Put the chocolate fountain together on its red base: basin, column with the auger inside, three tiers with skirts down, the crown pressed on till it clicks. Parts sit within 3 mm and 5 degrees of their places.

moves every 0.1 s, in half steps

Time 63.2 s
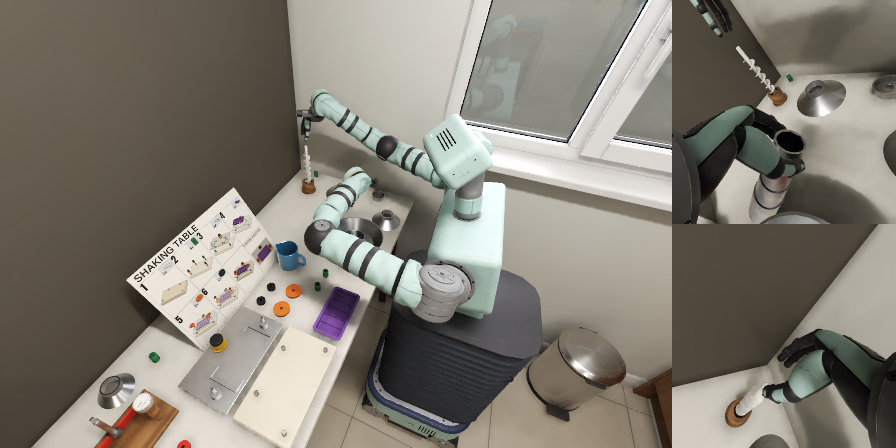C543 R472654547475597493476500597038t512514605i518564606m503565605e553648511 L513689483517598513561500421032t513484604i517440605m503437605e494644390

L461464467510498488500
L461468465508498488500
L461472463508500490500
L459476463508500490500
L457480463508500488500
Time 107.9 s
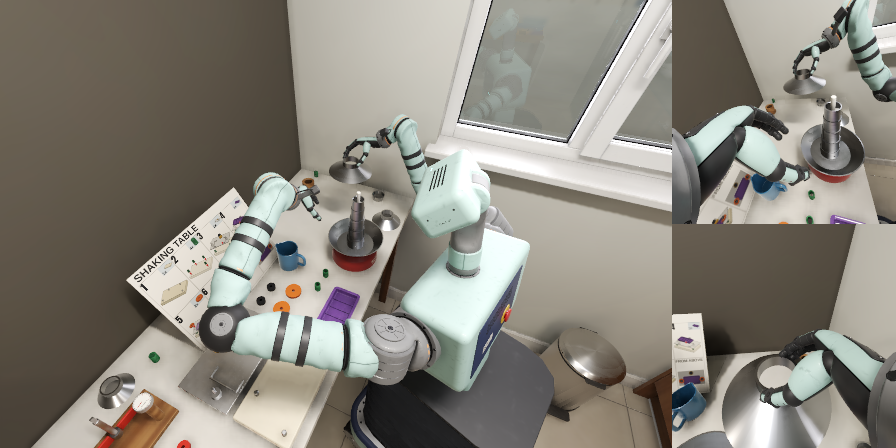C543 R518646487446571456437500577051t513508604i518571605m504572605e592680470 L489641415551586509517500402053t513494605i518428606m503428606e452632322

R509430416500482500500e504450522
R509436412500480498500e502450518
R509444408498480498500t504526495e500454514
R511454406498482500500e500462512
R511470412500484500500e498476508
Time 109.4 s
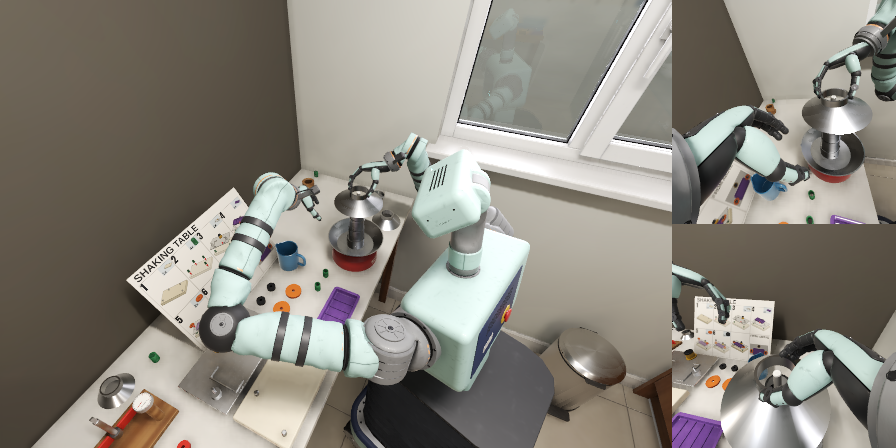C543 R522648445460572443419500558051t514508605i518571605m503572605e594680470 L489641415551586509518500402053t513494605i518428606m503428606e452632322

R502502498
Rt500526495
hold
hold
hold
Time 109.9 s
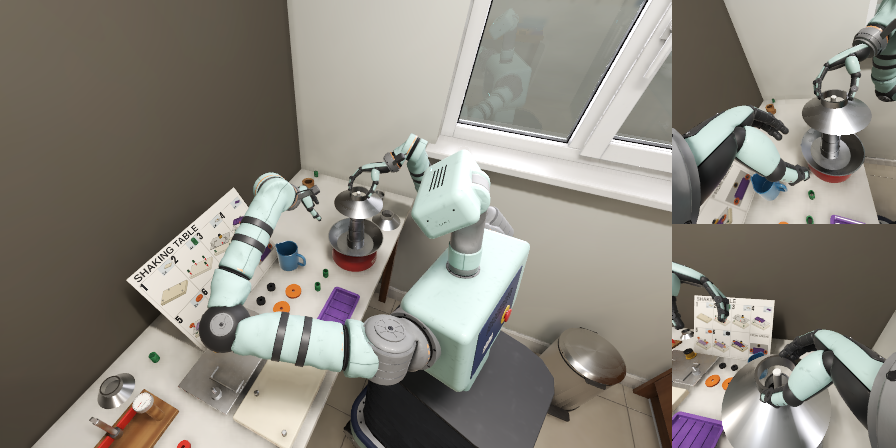C543 R522648445460572443419500558051t512508604i518571605m503572606e595680470 L489641415551586509518500402053t513494605i518428606m503428606e452632322

R502498500
hold
hold
hold
R502504498502500500500
R502512496
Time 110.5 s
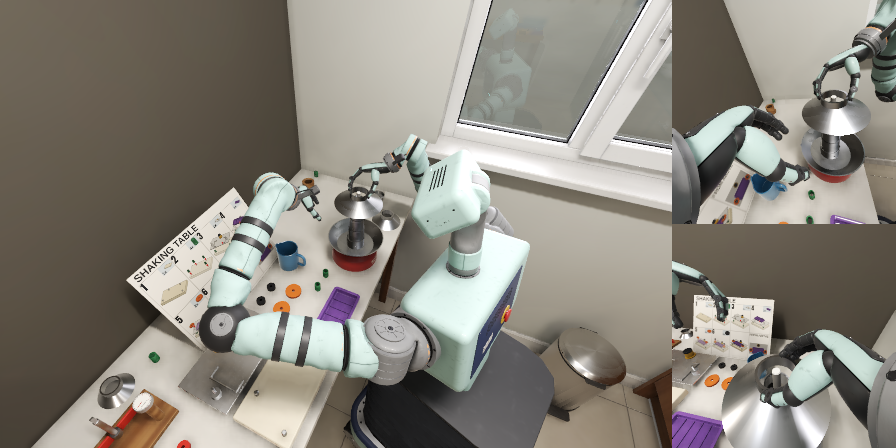C543 R522649445460572444419500558051t512508604i518571605m503572606e595681470 L489641415551586509518500402053t513494605i518428606m503428606e452632322

R502524496502500500500
R502534498
R502540498e500548472
R502544498e501550468
R502544498e505548468
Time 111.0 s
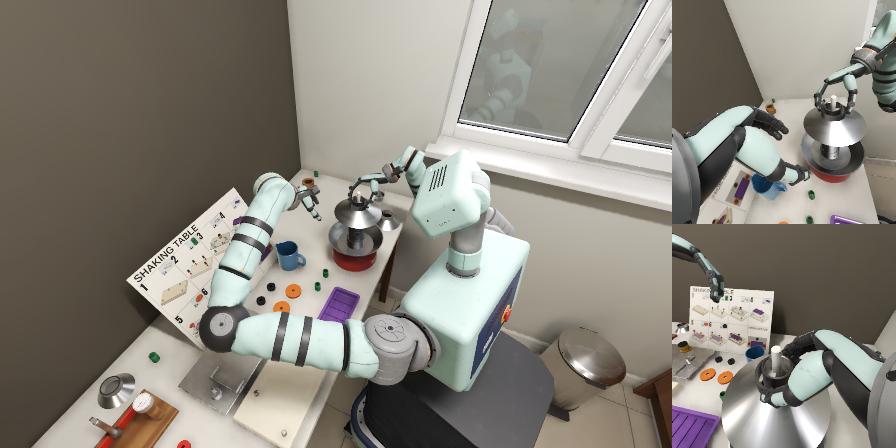C543 R522660445460573444419499558051t512508604i518571605m503572606e596692464 L489641415551586509518500402053t513494605i518428606m503428606e452632322

R502542498t503526495i499483497m501491498e505544468
R500536498e504536470
R500530498e504530474
R502522500e502524478
R502518498e500520482
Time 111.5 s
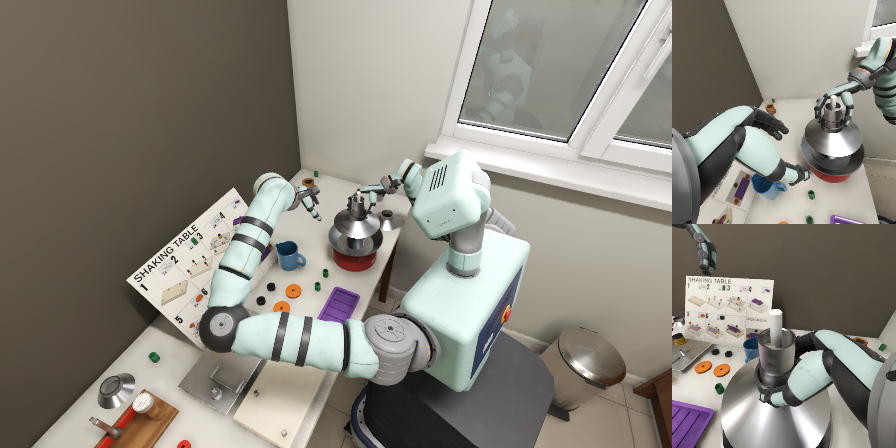C543 R522670445460573444419500558051t513508604i518571605m504572605e598701456 L489641415551586509518500402053t513494605i518428606m503428606e452632322

R502522498e502522478
R502530498e504528470
R502532500e503530468
R502532498e503528468
R502524498
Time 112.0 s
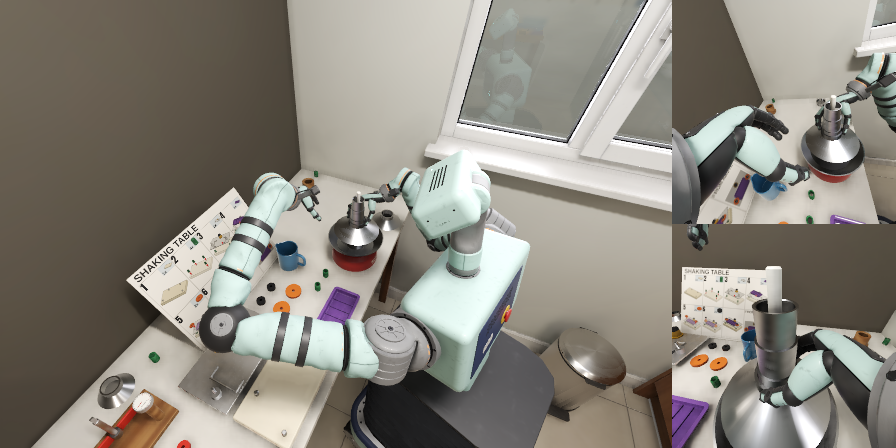C543 R522679445460573444418500558051t513508604i518571605m504572605e600709449 L489641415551586509517500402053t513494605i518428606m503428606e452632322

R502514500
R502506500
hold
hold
R500498498t501513499i499491500m500495500
R500496498t499500500i499500500m500499500
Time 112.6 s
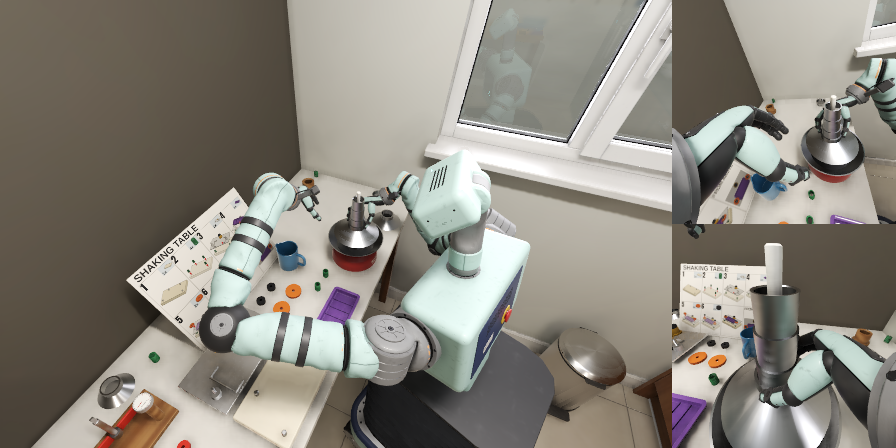C543 R522681445460573444419500558052t514508604i518571605m504572605e600710447 L489641415551586509518500402053t513494605i518428606m503428606e452632322

Rt500499500i500501500m500501500
Rt500499500i500502500m500502500
Rt500499500i500502500m500503500
R504496500t500498500i500503500m500503500
R512490512t500491500i500507500m500508500
R520482524t500489500i500510500m500510500
R527474534t500492500i500507500m500507500e514480524
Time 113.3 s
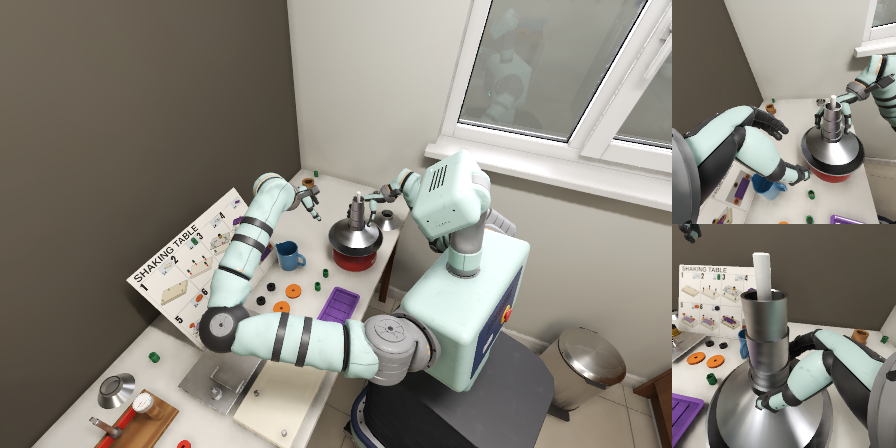C543 R524680448460573444419500558070t513498605i518580605m504581605e602709449 L489641415551586509518500402053t513494605i518428606m503428606e452632322

R533470543500502500500m499502500e518478528
R537470547500508498500e526476530
R539474549500514498500e532478525
R547490559502524498500e540492509
R555512567502532498500e544510489
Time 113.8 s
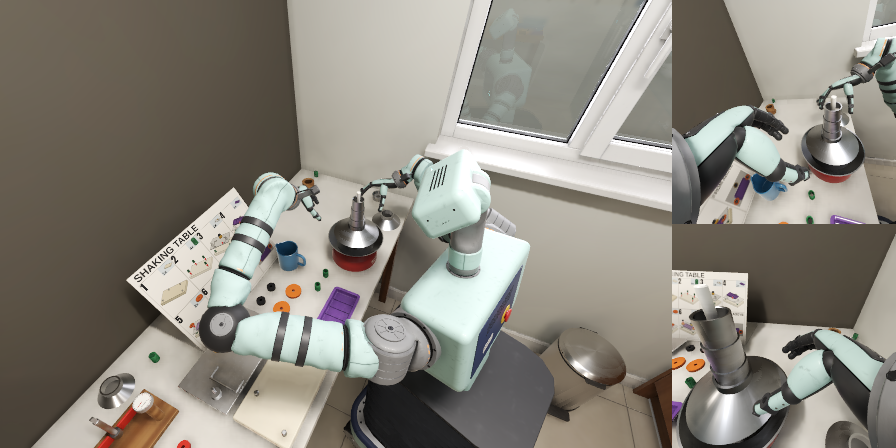C543 R534674462455574449426500567076t513495605i518583605m503583605e611703455 L489641415551586509518500402053t513494605i518428606m503428606e452632322

R555538567502534496500e539530467
R553556563504536496500e527542448
R549566559504538496500e515548436
R547570557502536496500e505548432
R549568557502536496500e497542436
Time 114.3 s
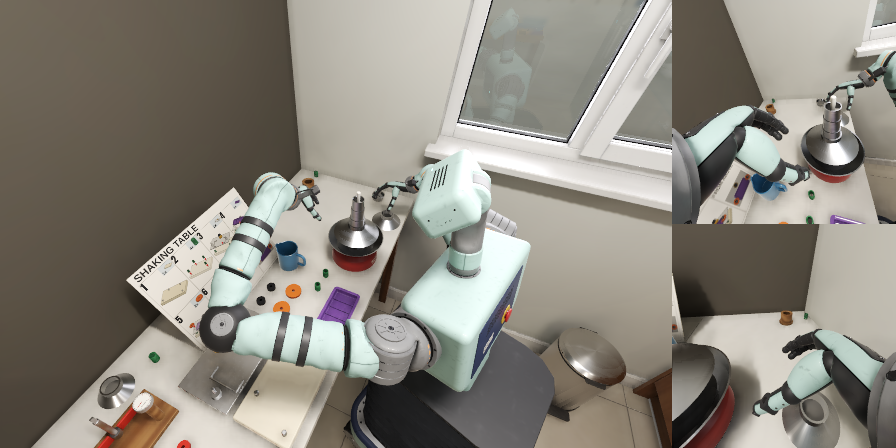C543 R548689480443575468452501588076t513495605i518583605m503583605e618714442 L489641415551586509518500402053t513494605i518428606m503428606e452632322

R547564557504536496500e493534442
R539556549504530496500e491524452
R531548536502522496500e491518462
R520542520502514496500e491514468
R508536506e492512474
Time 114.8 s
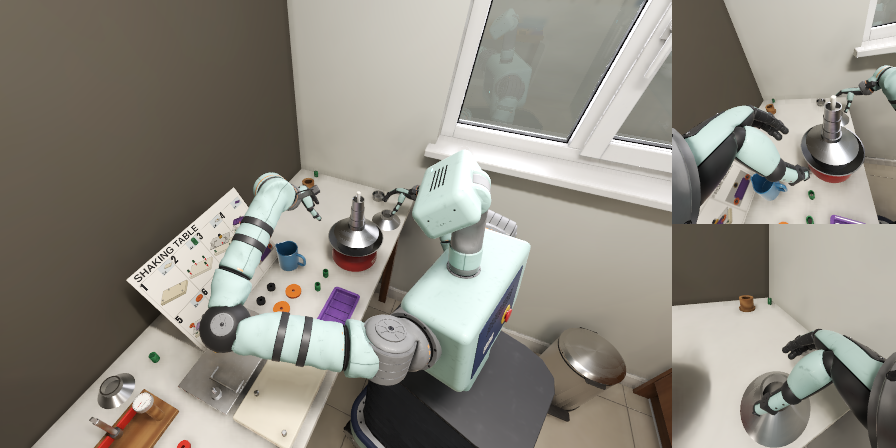C543 R558704493439577483474500596076t513495605i518583605m503583605e617721429 L489641415551586509518500402053t513494605i518428606m503428606e452632322

R502518500
R500504498500500500500
hold
hold
R500504498t499503500i500496500m500497500
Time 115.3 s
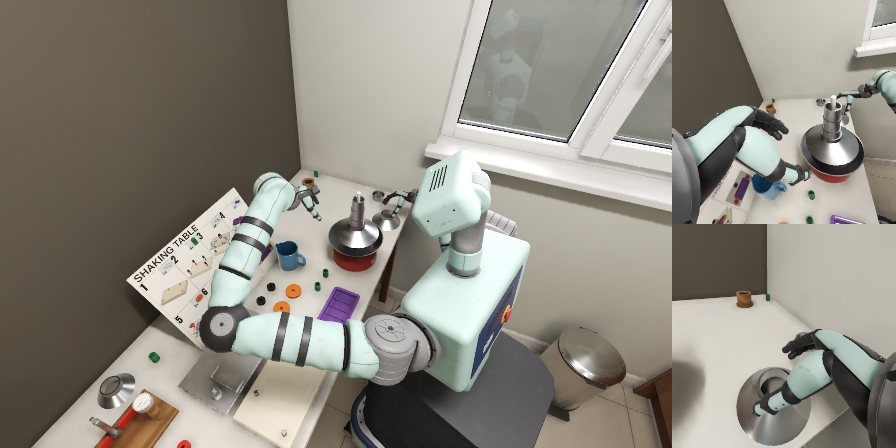C543 R558707493439578484474500597076t513495605i518583605m503583605e617721427 L489641415551586509518500402053t513494605i518428606m503428606e452632322

R500514498t499505500i500494500m500495500
R500520498
R502522498t500504500i500495500m500495500
R502520498t500504500i500494500m500495500
R500514498t500504500i500494500m500495500
